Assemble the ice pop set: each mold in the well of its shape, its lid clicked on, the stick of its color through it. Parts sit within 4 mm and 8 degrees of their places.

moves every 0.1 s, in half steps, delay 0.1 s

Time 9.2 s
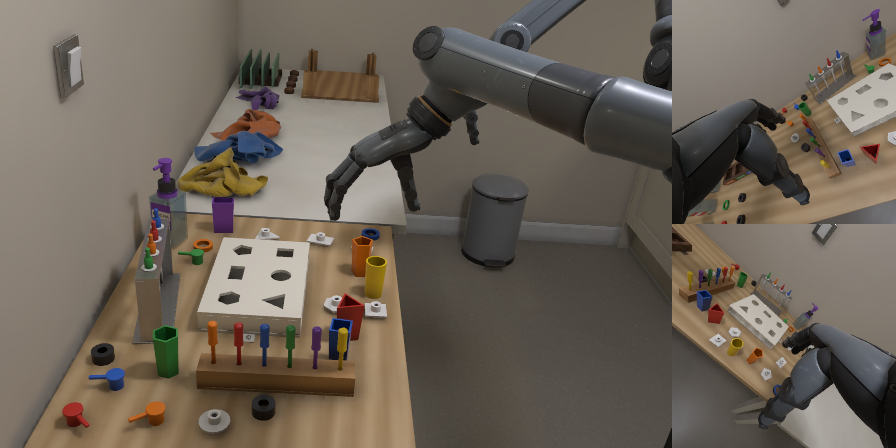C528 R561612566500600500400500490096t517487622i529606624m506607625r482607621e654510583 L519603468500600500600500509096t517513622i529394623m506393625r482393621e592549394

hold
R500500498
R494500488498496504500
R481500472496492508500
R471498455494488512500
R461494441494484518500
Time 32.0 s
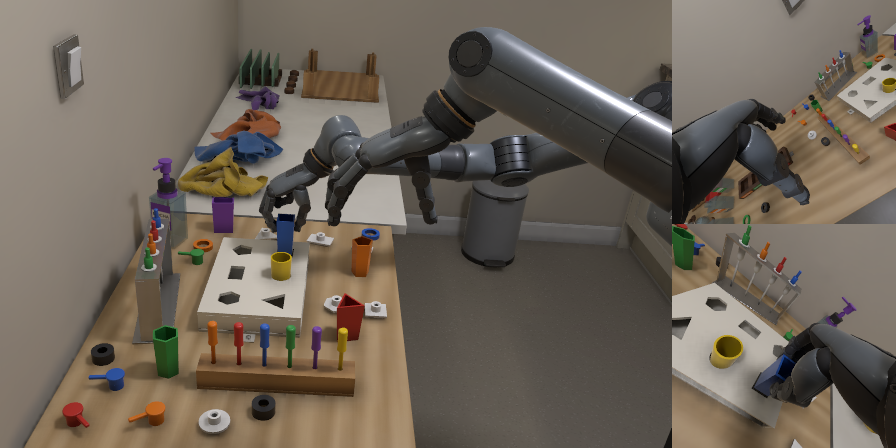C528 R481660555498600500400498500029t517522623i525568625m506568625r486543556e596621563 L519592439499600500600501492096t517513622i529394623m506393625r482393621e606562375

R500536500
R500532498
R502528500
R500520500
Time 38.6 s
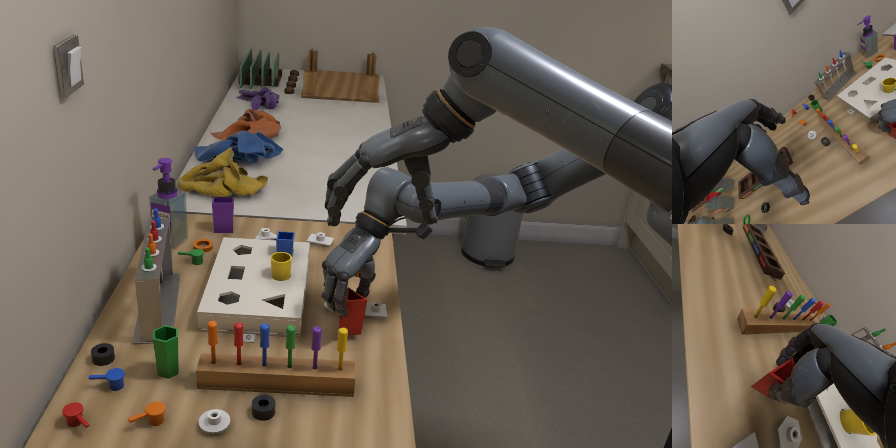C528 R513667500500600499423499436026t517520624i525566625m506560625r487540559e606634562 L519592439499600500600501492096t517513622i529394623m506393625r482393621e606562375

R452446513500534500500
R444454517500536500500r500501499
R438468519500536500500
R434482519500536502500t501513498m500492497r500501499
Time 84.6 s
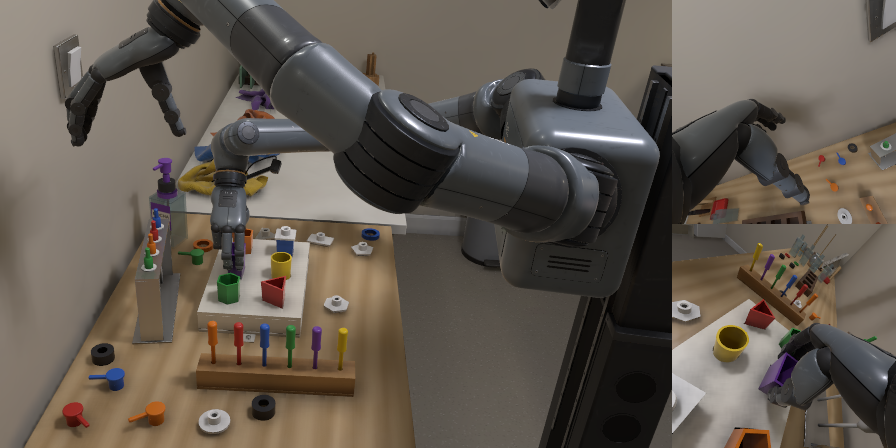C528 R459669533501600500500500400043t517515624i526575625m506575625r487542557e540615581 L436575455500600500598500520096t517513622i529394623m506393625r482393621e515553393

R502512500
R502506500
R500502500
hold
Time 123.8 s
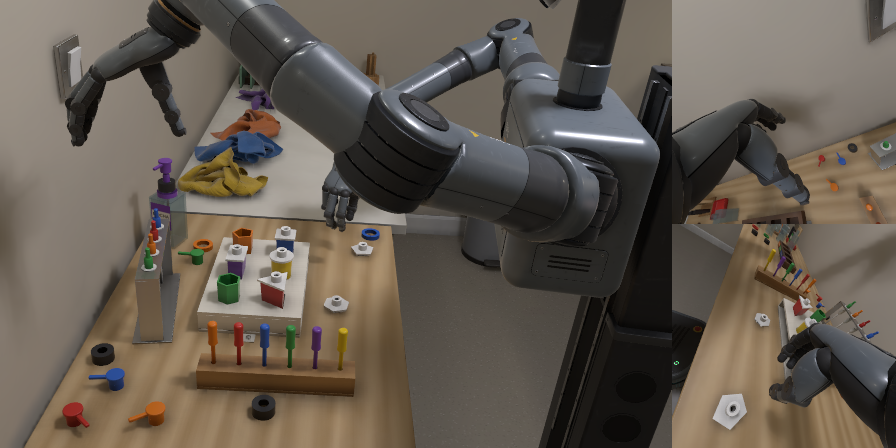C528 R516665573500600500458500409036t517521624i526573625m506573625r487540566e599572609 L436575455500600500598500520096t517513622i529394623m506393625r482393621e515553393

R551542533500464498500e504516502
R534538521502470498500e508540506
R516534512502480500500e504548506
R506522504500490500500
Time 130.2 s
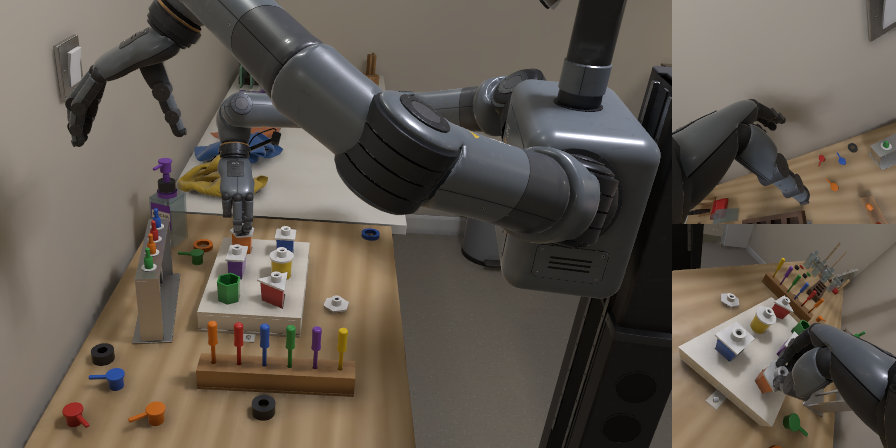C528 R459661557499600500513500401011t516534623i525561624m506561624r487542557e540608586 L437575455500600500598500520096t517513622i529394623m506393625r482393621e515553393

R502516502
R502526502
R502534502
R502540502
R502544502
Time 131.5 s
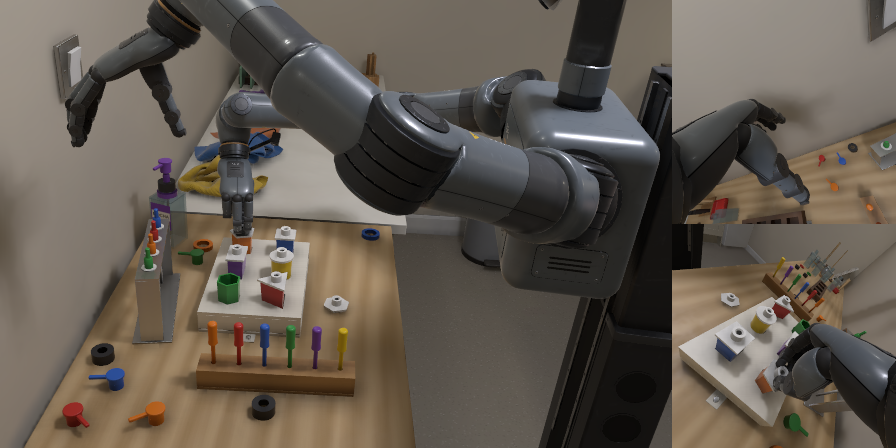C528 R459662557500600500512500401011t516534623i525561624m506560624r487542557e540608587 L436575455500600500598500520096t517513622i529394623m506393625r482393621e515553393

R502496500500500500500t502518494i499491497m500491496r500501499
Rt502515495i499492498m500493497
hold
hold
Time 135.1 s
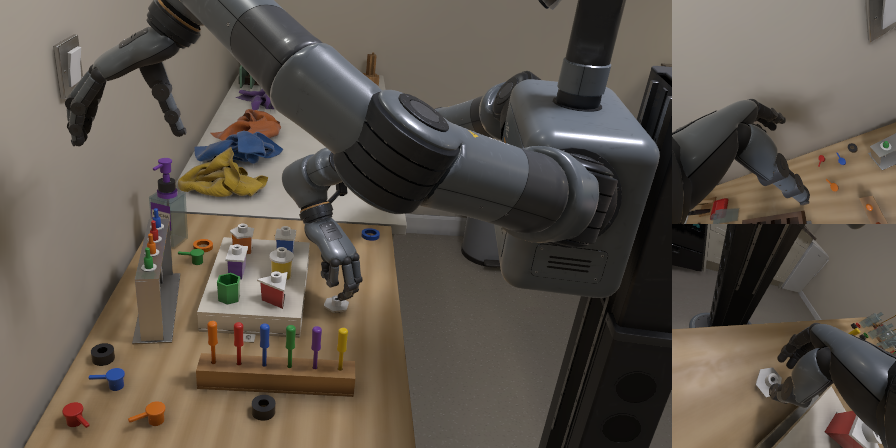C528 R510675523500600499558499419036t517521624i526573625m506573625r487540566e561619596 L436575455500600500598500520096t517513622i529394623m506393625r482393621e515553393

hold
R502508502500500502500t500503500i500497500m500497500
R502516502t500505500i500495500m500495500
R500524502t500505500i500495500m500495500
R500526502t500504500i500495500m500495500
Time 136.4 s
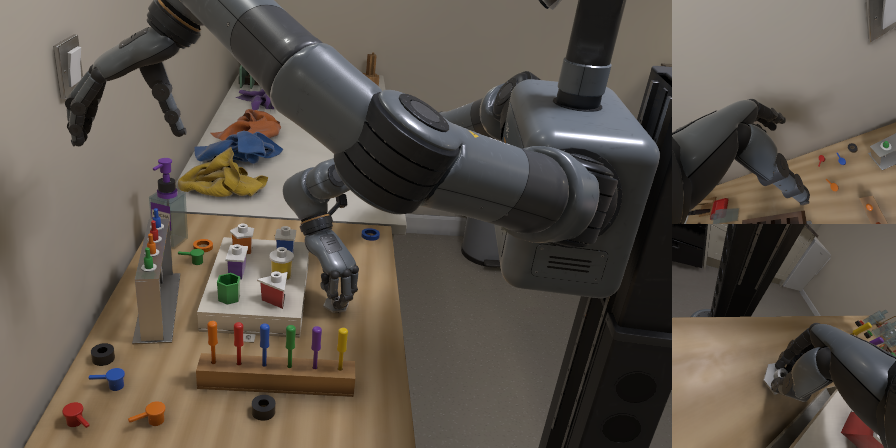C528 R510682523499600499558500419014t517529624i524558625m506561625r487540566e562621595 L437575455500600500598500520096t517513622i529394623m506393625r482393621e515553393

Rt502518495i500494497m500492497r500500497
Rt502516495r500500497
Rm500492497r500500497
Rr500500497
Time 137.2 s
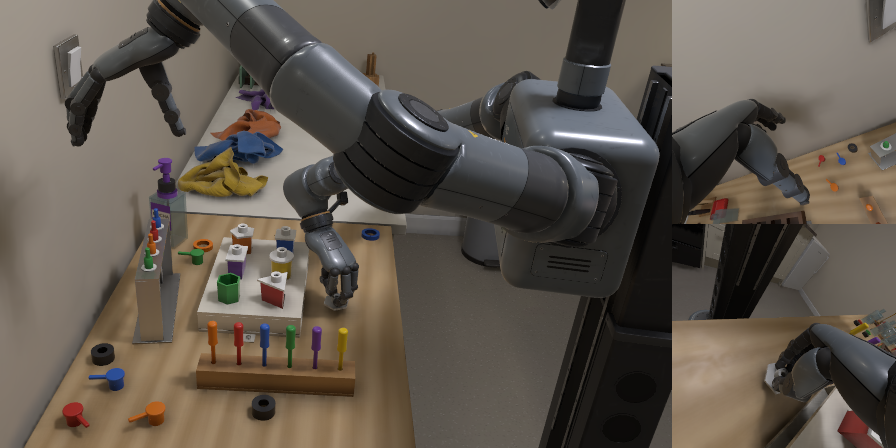C528 R510679523499600499557500417011t517532623i525558624m506560625r487540560e562620595 L436575455500600500598500520096t517513622i529394623m506393625r482393621e515553393

R464420491500530500500
R450414489500534498500
R442416485500536498500t502515495i499493497m500491496r500501498
R434422483500536500500
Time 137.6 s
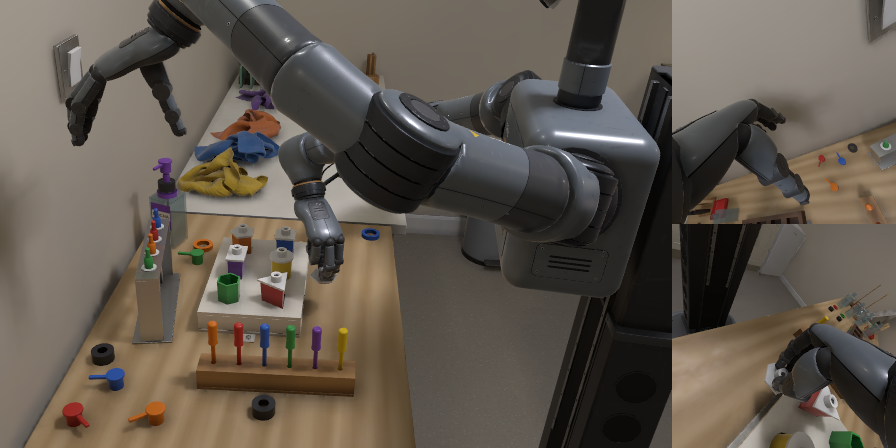C528 R502662521499600500537500407011t517532623i525558624m506560625r487541558e560615597 L437575455500600500598500520096t517513622i529394623m506393625r482393621e515553393

R428432481500536500500t502516495r500501499
R416458480500536500500t502514496i500494498
R404484476500538502500
R397500474500538502500t502515495i499493498
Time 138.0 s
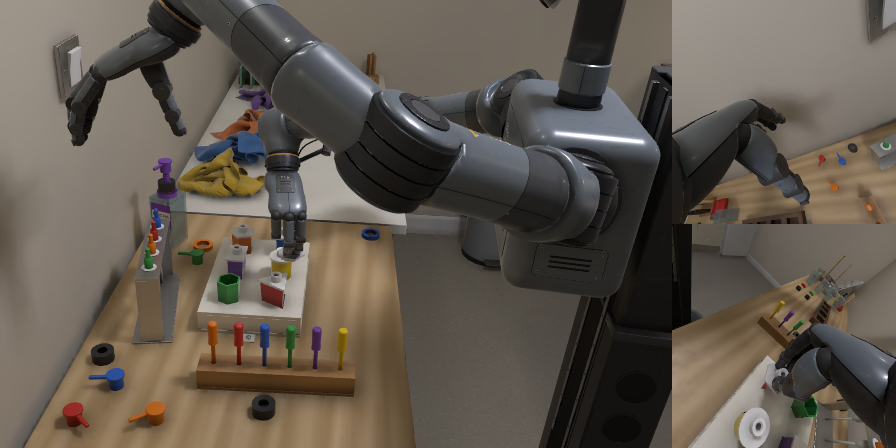C528 R482650516500600500507500400011t517532623i525558624m506560625r486542557e549612591 L437575455500600500598500520096t517513622i529394623m506393625r482393621e515553393

R398508476500536502500t501517494m500490496
R410520478500532502500t502519494i499491497
R426530481500528502500t502520493m500489495
R452536489500522502500i499490496e484506478
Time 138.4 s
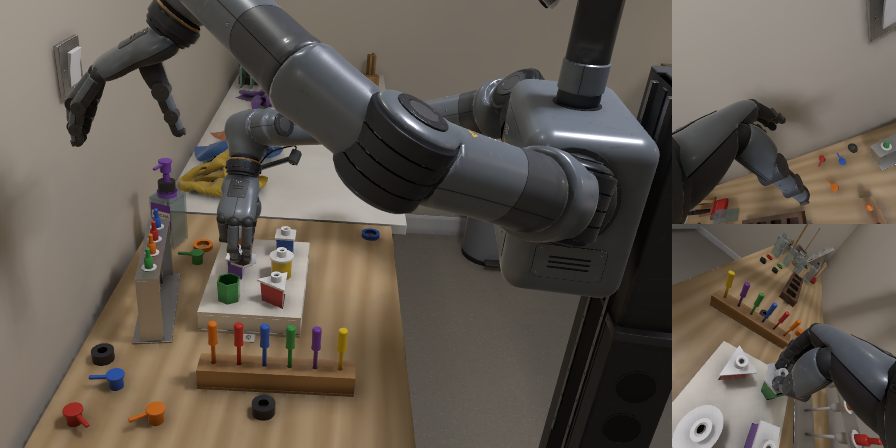C528 R462653511500600500482500402010t517532623i525558624m506560625r486542557e539614582 L436575455500600500598500520096t517513622i529394623m506393625r482393621e515553393

R474532496500516502500
R492520498
R500508500t501516495i499492498m500490496
Rt501513496i500494498m500492497
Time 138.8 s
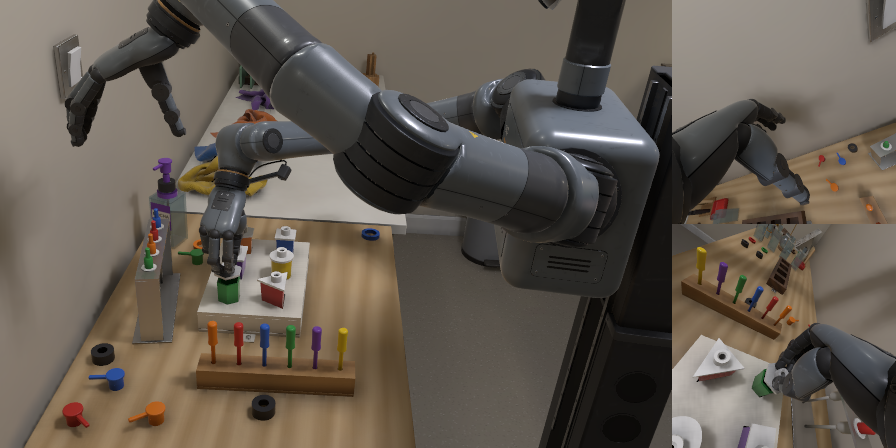C528 R459658510500600500475500403010t517532623i524558624m506560625r486542557e538614580 L436575455500600500598500520096t517513622i529394623m506393625r482393621e515553393

hold
R500502500502500500500
R498504498514502494500
R498508496524502486500
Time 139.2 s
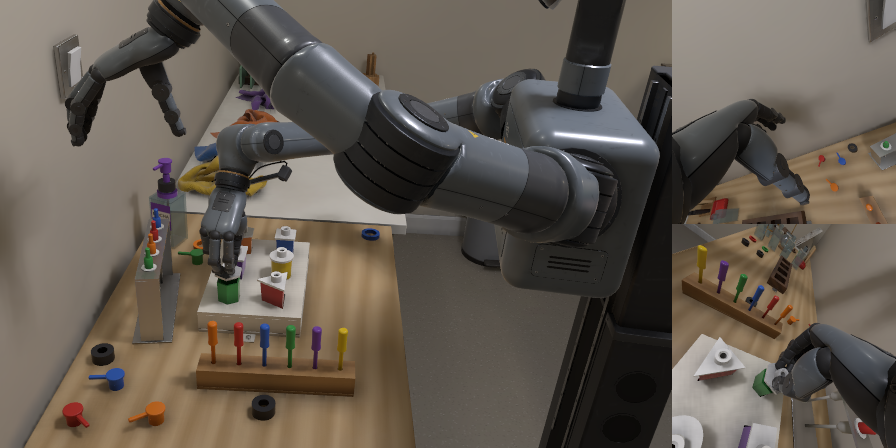C528 R459658511500600502475502403011t517532623i525558624m506560625r486542557e538614580 L436575455500600500598500520096t517513622i529394623m506393625r482393621e515553393

R498508496518500490500t501515495m500491496
R500508498t501514496
R500506498
R498504498
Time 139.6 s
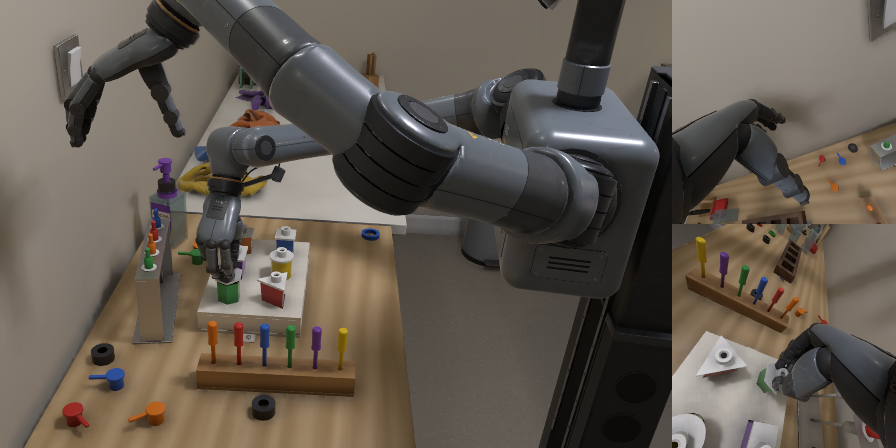C528 R459660510506599512475513404011t517532623i525558624m506560625r486542557e534612576 L436575455500600500598500520096t517513622i529394623m506393625r482393621e515553393

R496502494
R496500492
R498502496494500504500
R502504504486500508500
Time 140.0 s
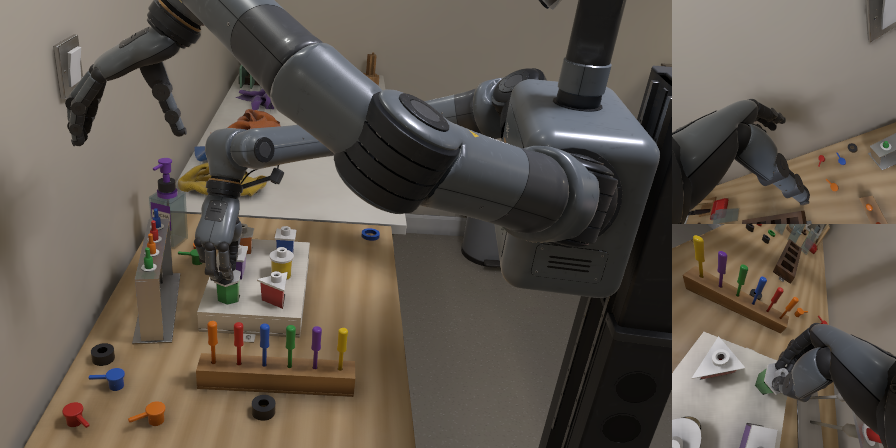C528 R458661509505599510475511404011t517532623i525558624m506560625r486542557e534613576 L436575455500600500598500520096t517513622i529394623m506393625r482393621e515553393

R506506508484500508500
R506506510484500508500
R504508506490500506500t501515495
R502510504t502517494i499493497m500491496
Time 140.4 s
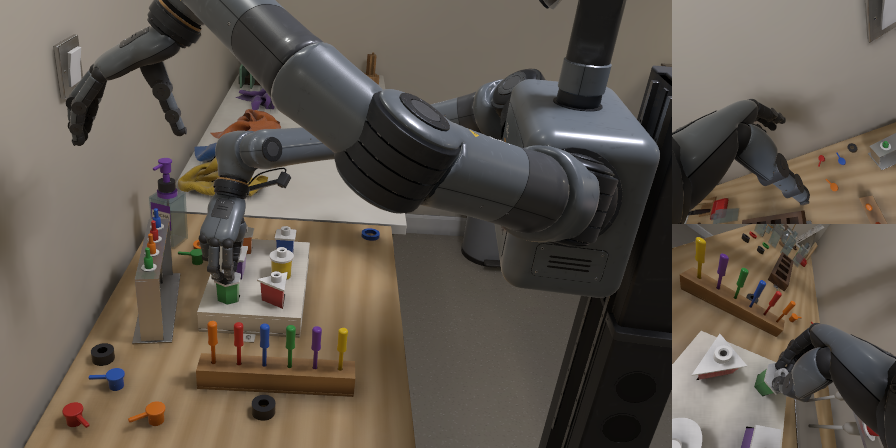C528 R459661510499600500475500403011t517532623i525558624m506560625r486542557e539616580 L437574455500600500598500520096t517513622i529394623m506393625r482393621e515553393

Rt502520493i499492497m500490495
Ri499491497m500489495
hold
Rt502520493
hold
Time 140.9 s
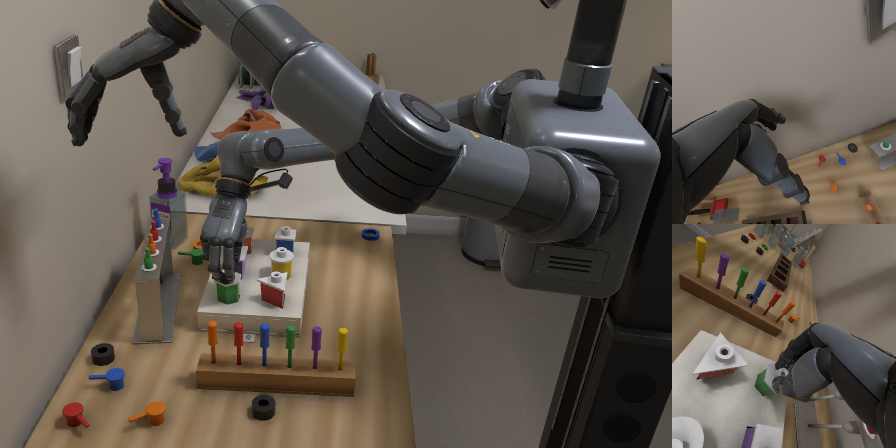C528 R459661511499600500475499403010t517532623i524558624m506560624r486542557e539616580 L437575455500600500598500520096t517513622i529394623m506393625r482393621e515553393

R502510500
R502518500
R502528502
R502534502
R500540502
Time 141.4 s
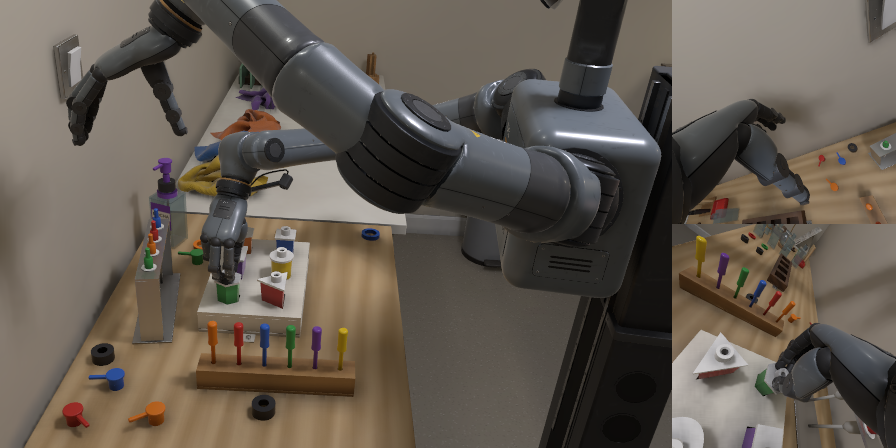C528 R459662511498600500475499403010t517532623i524558624m506560624r486542557e539616580 L437574455500600500598500520096t517513622i529394623m506393625r482393621e515553393

R500546502
R500548502
R500550502
R500548504
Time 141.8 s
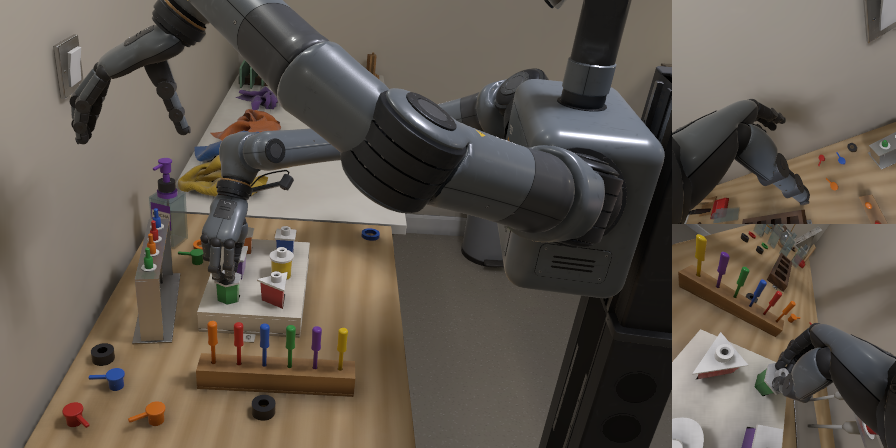C528 R459662510498600500475499403010t517532623i524557624m506560624r486542557e539616579 L438574455499600500598501520096t517513622i529394623m506393625r482393621e515553393

R500536504
R500522504
R502510504
R504500504500498498500
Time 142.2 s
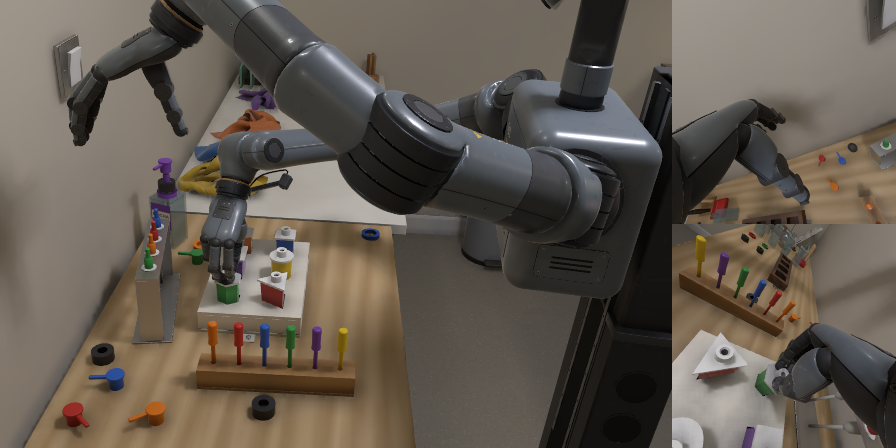C528 R459662510499600500475500403010t517532623i524557624m506560624r486542557e539616579 L437575455500600500598500520096t517513622i529394623m506393625r482393621e515553393

R504498502
hold
R500498500
hold
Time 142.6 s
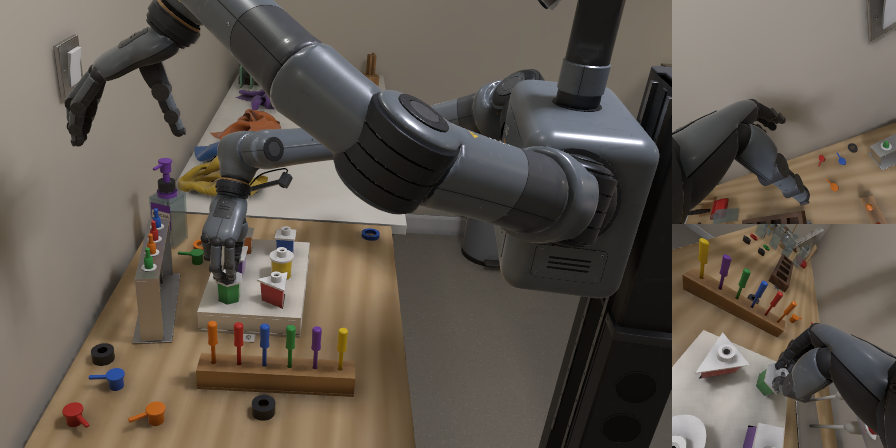C528 R459661511500600500476500403010t517532623i524558624m506560624r486542557e539616580 L436575455500600500598500520096t517513622i529394623m506393625r482393621e515553393

Rt501515496i499493498m500492497
Rt500505499i500498499m500497499
Rt500499500i500501500m500501500
hold
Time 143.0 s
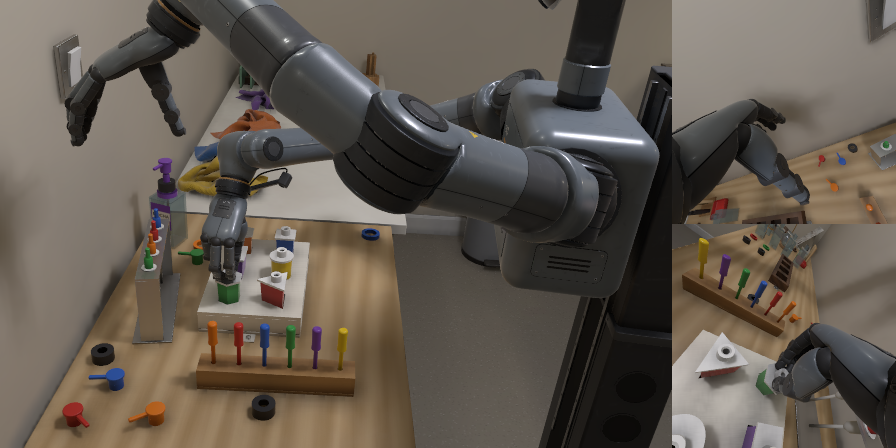C528 R459661511500600500475500403012t517531623i525558624m506560625r486542557e539616580 L436575455500600500598500520096t517513622i529394623m506393625r482393621e515553393

Rt500499500i500502500m500502500
Rt500498500i500502500m500502500
Rt500495500i501508500m500506500r500499502
Rt500493500i501509500m500507500r500499505
Rt500496500r500498506
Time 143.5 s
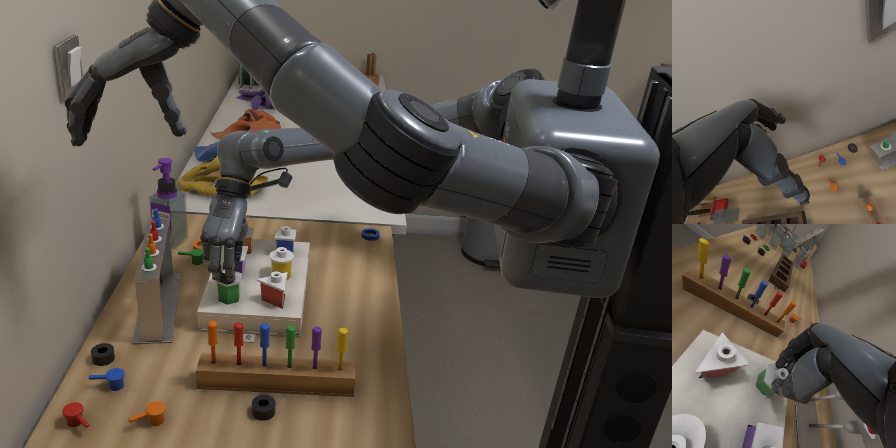C528 R459661511500600500475500403022t517527623i525564624m506566625r487542558e539616580 L436575455500600500598500520096t517513622i529394623m506393625r482393621e515553393

Rr500499506
R500498500r500499505
R500482500
R500464498r500500502
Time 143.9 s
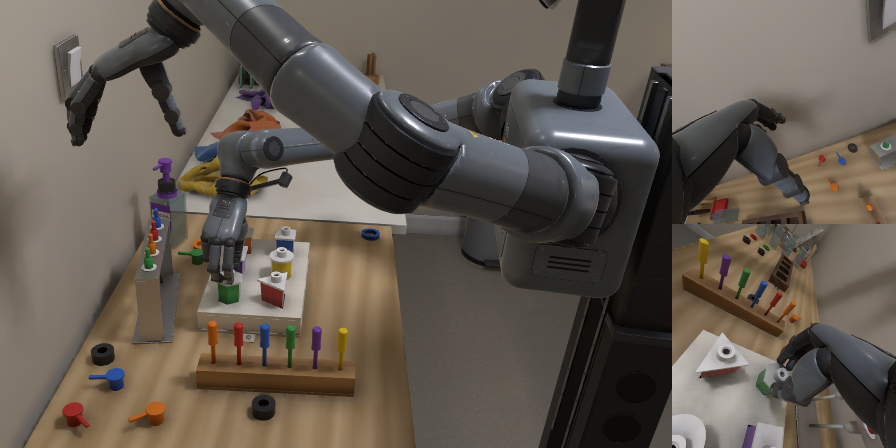C528 R459661511500600500475500403029t517524623i526569624m506570625r487540565e539616580 L436575455500600500598500520096t517513622i529394623m506393625r482393621e515553393

R500454484500502500500
R501456466500506500500
R499466436500508500500
R498478414500508500500e471492465
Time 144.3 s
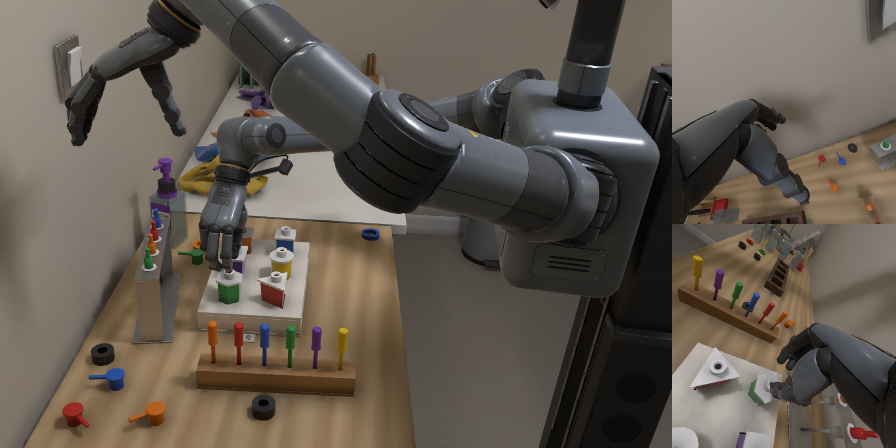C528 R459652506499600500473500404029t517524623i526569624m506570625r487540566e536613578 L437575455500600500598500520096t517513622i529394623m506393625r482393621e515553393

R498486402498510500500
R498488402498510500500
R498492402500510502500
R498494404500510502500
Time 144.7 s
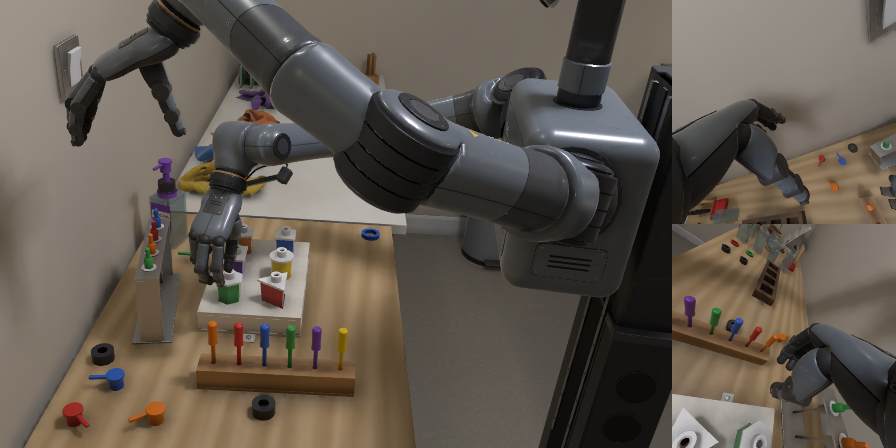C528 R459649487500600499467499406029t517524623i526569624m506570625r487540566e530613570 L436575455500600500598500520096t517513622i529394623m506393625r482393621e515553393

R500498412498508500500
R499504428498508500500
R499516456500506502500
R502522480
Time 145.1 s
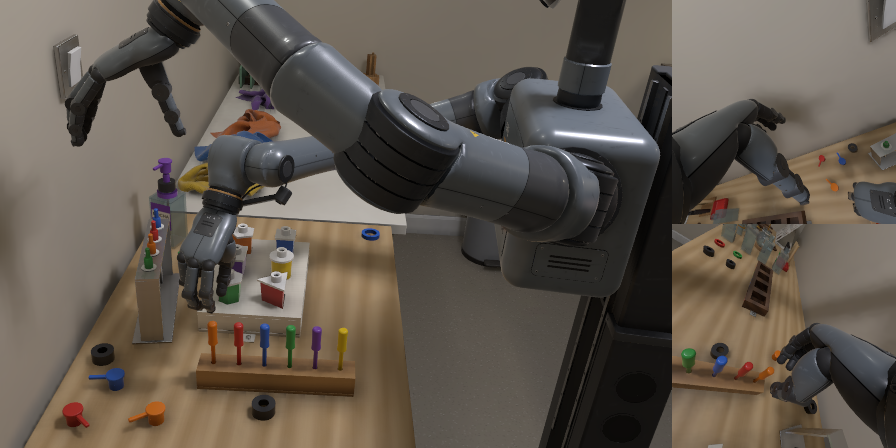C528 R458649467500600499460499408029t517524623i526569624m506570625r487540566e525613556 L436575455500600500598500520096t517513622i529394623m506393625r482393621e515553393

R502518496
R500506500
hold
hold
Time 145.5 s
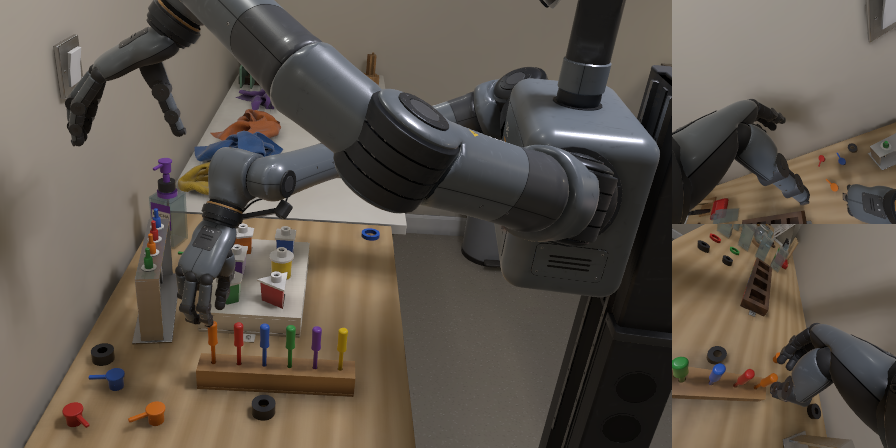C528 R458652466499600499460499408029t517524623i526569624m506570625r487540566e525614556 L436575455500600500598500520096t517513622i529394623m506393625r482393621e515553393

R502510500500502498500t500503500i500498500m500496499
R504522500t500505500i500496500m500494499
R504532500i500496500m500495500
R502534500t500504500i500496500m500496500
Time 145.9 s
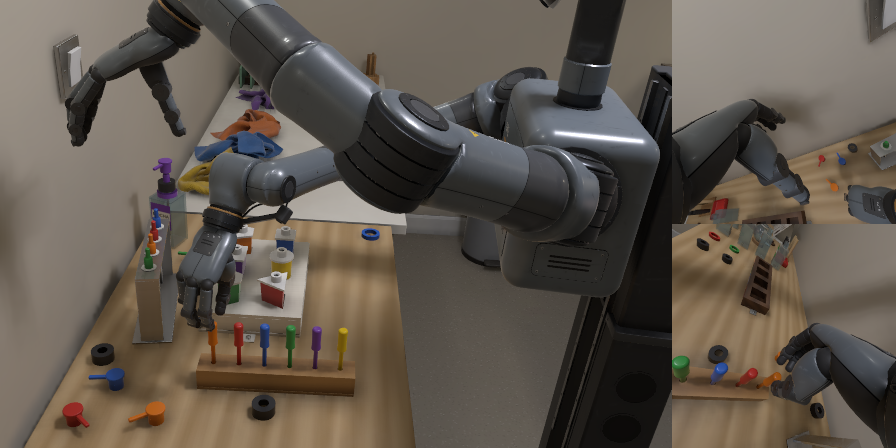C528 R459655466500600499459500409023t517527623i525567624m506565624r487540566e526615556 L436575455500600500598500520096t517513622i529394623m506393625r482393621e515553393

R500530500t500504500i500496500m500496500
R500522500t500504500i500496500m500495500
R502512500t500504500i500496500m500495500
Rt500504500i500495500m500495500
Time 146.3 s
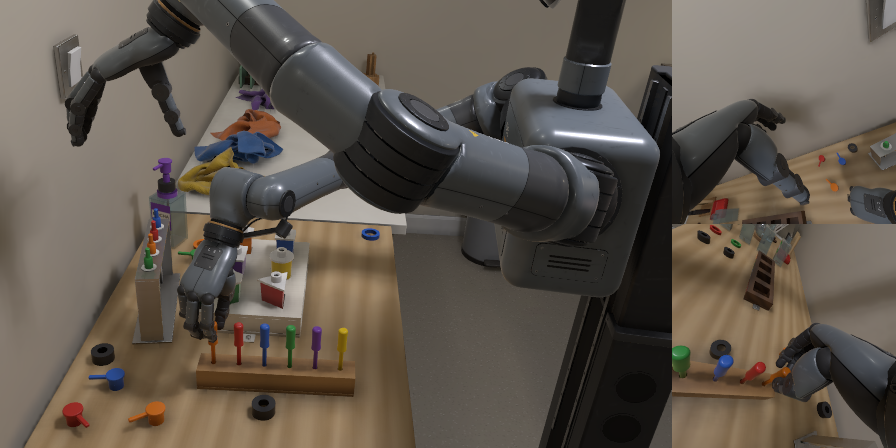C528 R459661466500600500459500409012t517532624i525561625m506559625r487540566e527618555 L436575455500600500598500520096t517513622i529394623m506393625r482393621e515553393

R500500500t500504500i500495500m500495500
Rt500499500i500495500m500501500
R500500500t500504499i500499500m500498499
Rt501509497i500498499m500496498r500500498
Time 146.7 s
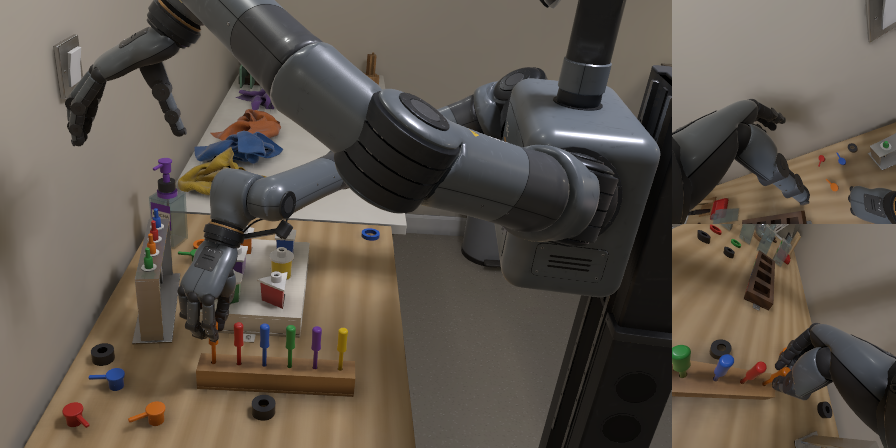C528 R459661466500600499459500409010t517532624i524558625m506558625r487540566e527618555 L437575455500600500598500520096t517513622i529394623m506393625r482393621e515553393

Rt501512497m500495498r500500497
Rt501510497i500496498
R500496500i500495498m500495498r500500497
R500480500r500500497
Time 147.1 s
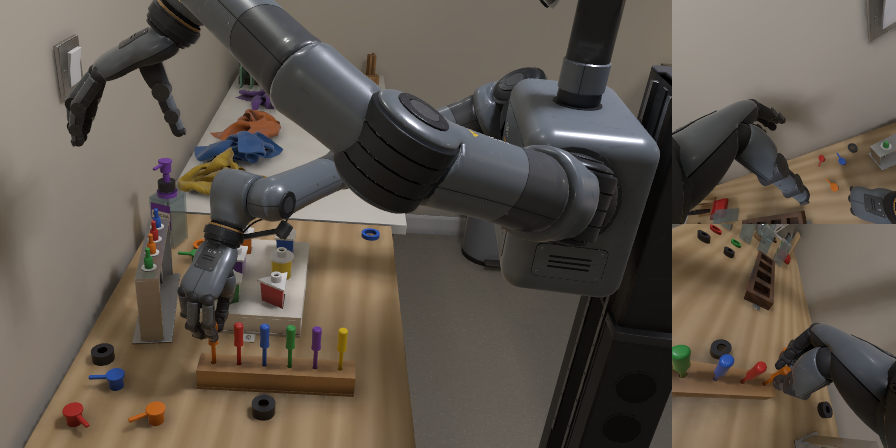C528 R459661466500600499459500409007t517534623i525559625m506558625r487540564e527618555 L436575455500600500598500520096t517513622i529394623m506393625r482393621e515553393

R500458500
R500434506r500500497
R500420516e488466520
R501426546e497468540
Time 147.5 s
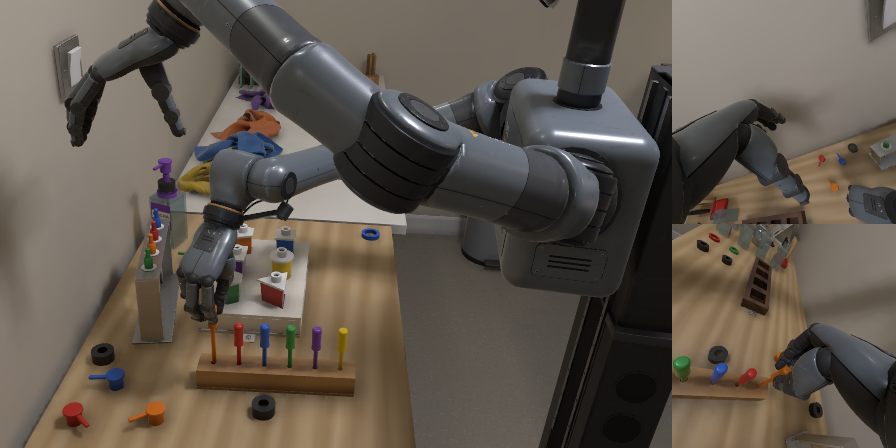C528 R459650467500600499459499409007t517534623i525558624m506558625r487540560e526615556 L436575455500600500598500520096t517513622i529394623m506393625r482393621e515553393

R501442578r500501498
R502454596
R502462600t501511497i500494498m500494497
R500466602t501512496m500493497r500501499
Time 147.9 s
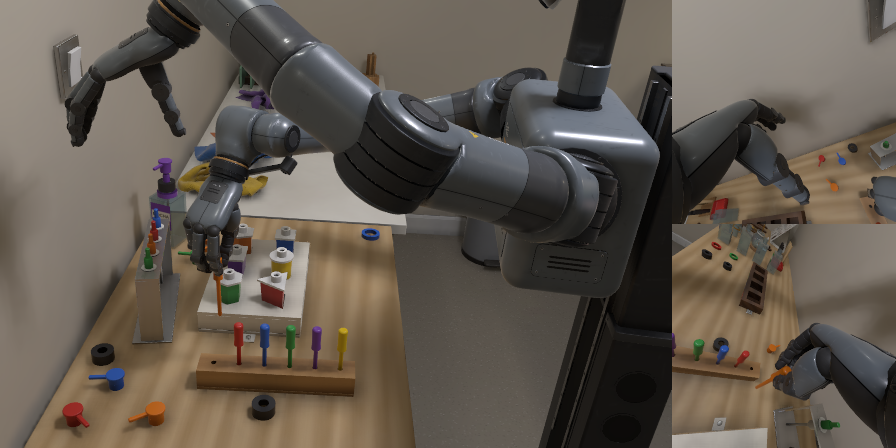C528 R459638483500600499459499409007t517534623i525558624m506558625r487541558e528610567 L436575455500600500598500520096t517513622i529394623m506393625r482393621e515553393

R500470602t501513496
R502474602r500501499
R502480604r500501499
R500486606
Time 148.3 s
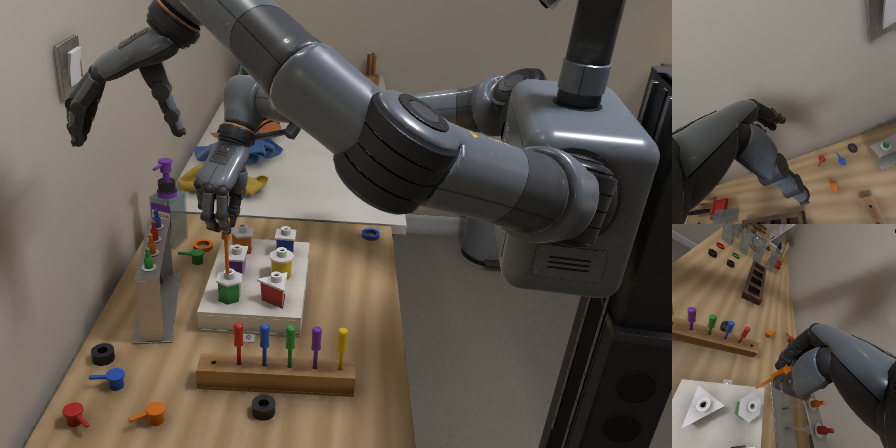C528 R459631508499600499459499409007t517535623i525558624m506557625r486543557e537607583 L436575455500600500598500520096t517513622i529394623m506393625r482393621e515553393

R502492606t501510497
R502494604t500508498i500495499m500495498
R500498604
R500500606
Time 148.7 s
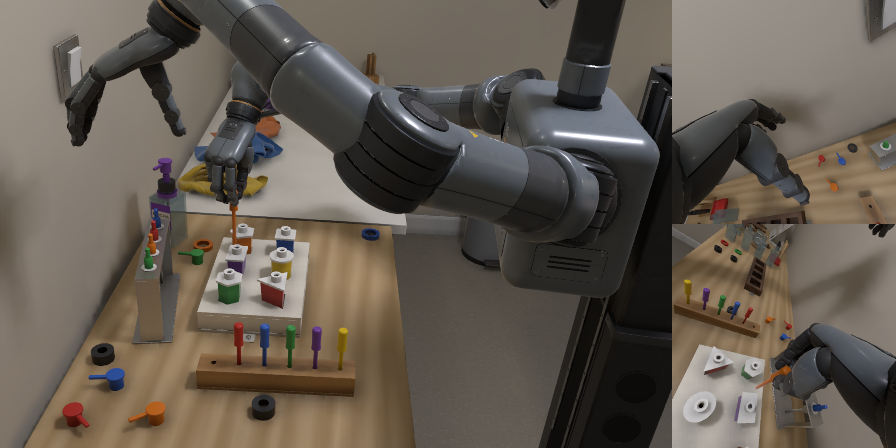C528 R460630528500600499459499409007t517534623i525558625m506557625r486543556e543606590 L436575455500600500598500520096t517513622i529394623m506393625r482393621e515553393

R502500604t501509497e535484531
R502502596
R502504582
R501512554
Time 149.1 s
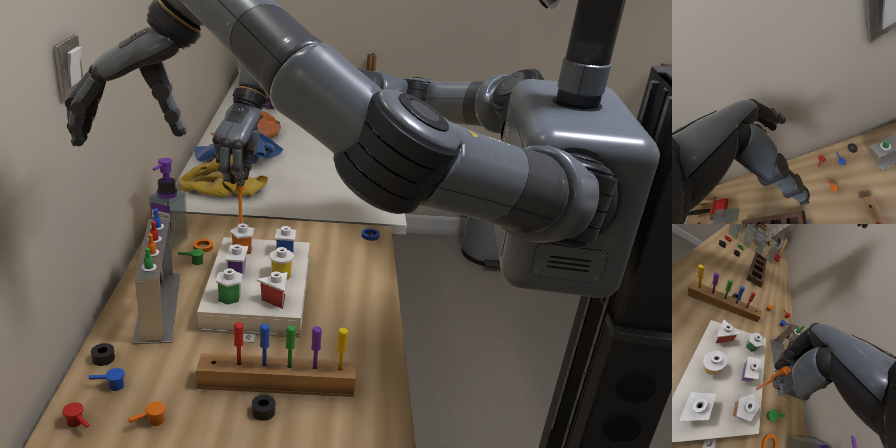C528 R460630550499600499459499409007t517534623i524558625m506557625r486543556e550603596 L436575455500600500598500520096t517513622i529394623m506393625r482393621e515553393

R499516530
R500512512
hold
hold
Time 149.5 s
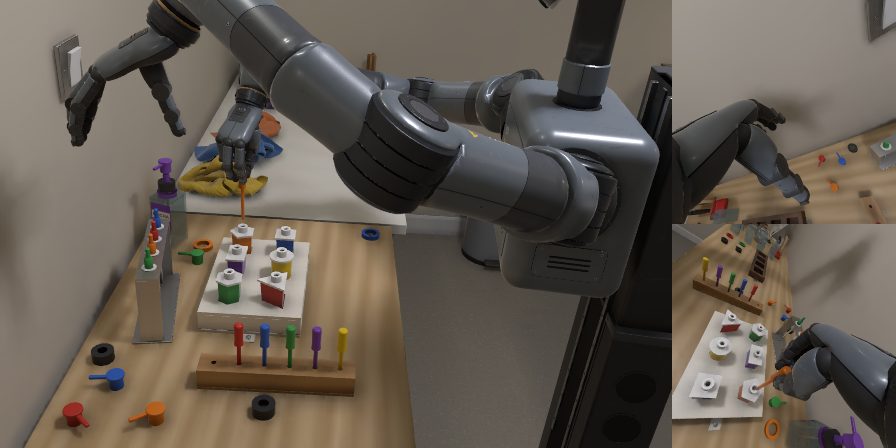C528 R460633556500600499459499409007t517534623i524558625m506557625r486543556e552603598 L436575455500600500598500520096t517513622i529394623m506393625r482393621e515553393

hold
R500504500498500500500
R500510500494500502500
R502512500492502502500
R502510500494502502500
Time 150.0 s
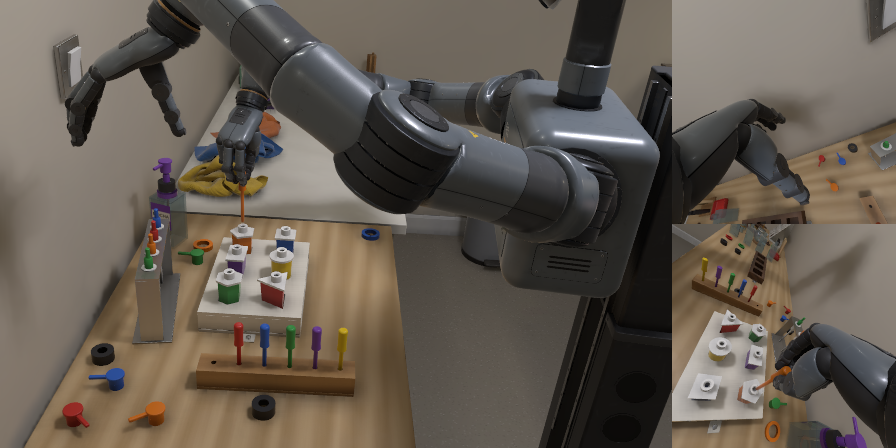C528 R460635556499600496458496409007t517534623i524558625m506557625r486543556e553605598 L436575455500600500598500520096t517513622i529394623m506393625r482393621e515553393

R500510500498500502500
R500512498
R500512498
R500512500
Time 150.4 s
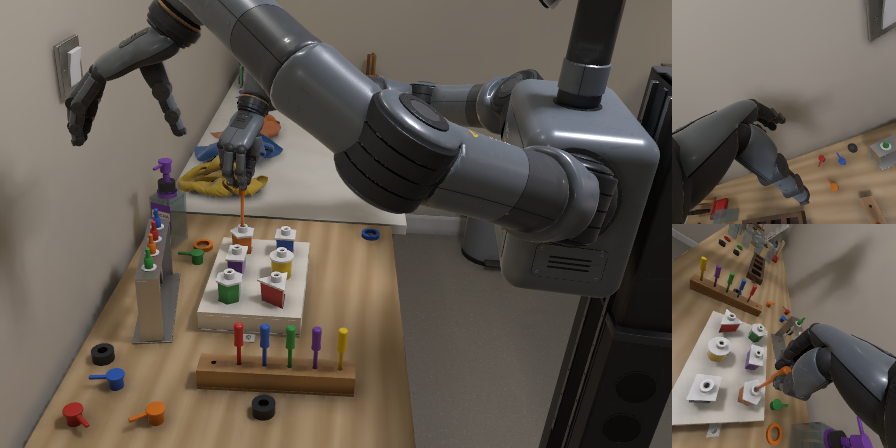C528 R460637556498600495458495409007t517534623i524558625m506557625r486543556e553606598 L436575455500600500598500520096t517513622i529394623m506393625r482393621e515553393

R502510500
R502504500
R500500500
hold
hold
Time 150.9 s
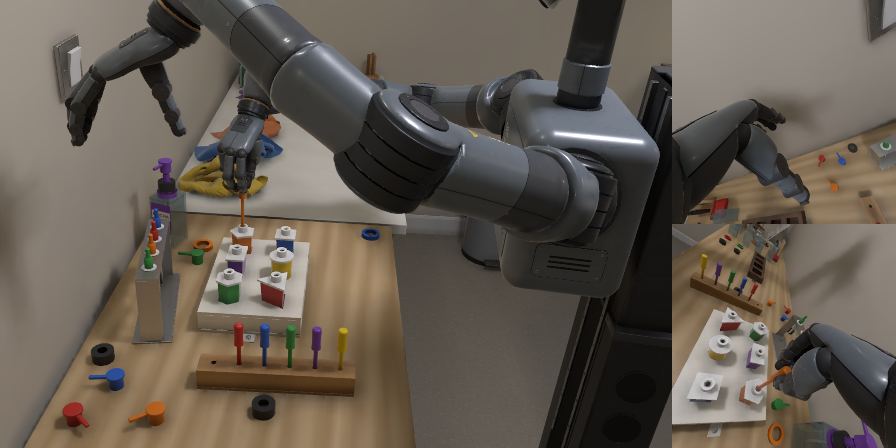C528 R460638556498600495459495409007t517534623i524558625m506557625r486543556e554606598 L436575455500600500598500520096t517513622i529394623m506393625r482393621e515553393

R500510500
R502522500
R502534500
R500542500
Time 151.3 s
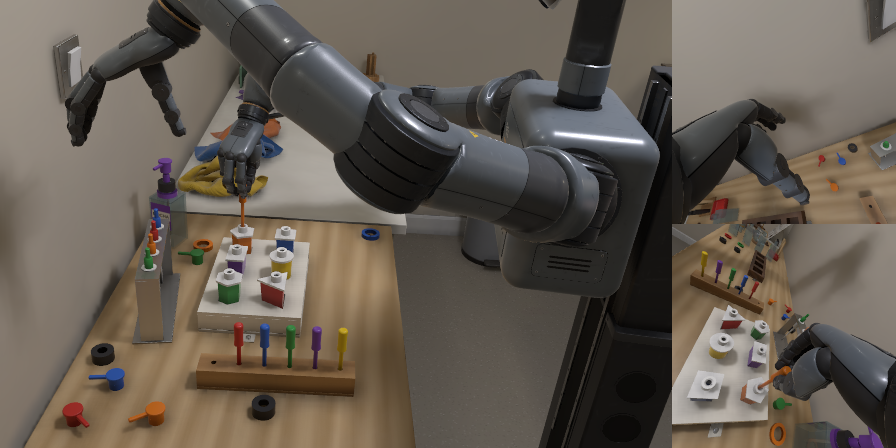C528 R460642556498600495458495409007t517534623i524558625m506557625r486543556e554607598 L436575455500600500598500520096t517513622i529394623m506393625r482393621e515553393

R500546500
R500546500
R500538500
R500528500
